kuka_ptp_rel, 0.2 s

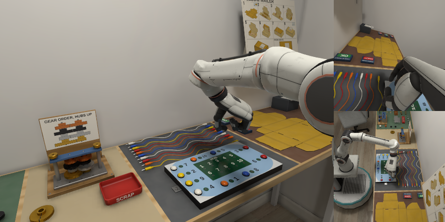R joints 11 17 82 -69 95 88, 629 -258 79, 24 -10 -96, -42 -91 -1, 9, tips 25 45 155, 25 88 157, 9 62 105, -14 57 94, -30 55 85. Torso joints 296. Base. Camera 91 312 419, 84 -45 -31, -48 -88 -3

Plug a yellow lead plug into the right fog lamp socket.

PTP_REL {A1 0.74, A2 5.16, A3 -6.89, A4 -2.77, A5 8.56, A6 0.74}
